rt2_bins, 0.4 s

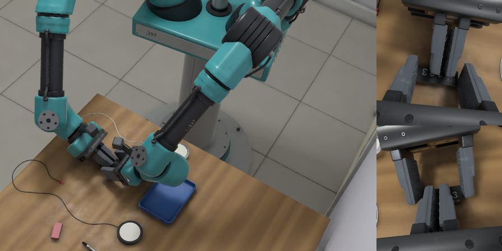R 674 -55 27, 9 87 -49, 99 -10 0, 6. L 678 -35 26, -8 -82 -57, -99 10 0, 54. Camera 1417 344 1278, -60 -16 -79, -37 92 10

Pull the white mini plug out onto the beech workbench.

0 128 124 128 128 128 128 255 128 129 128 128 128 128 135
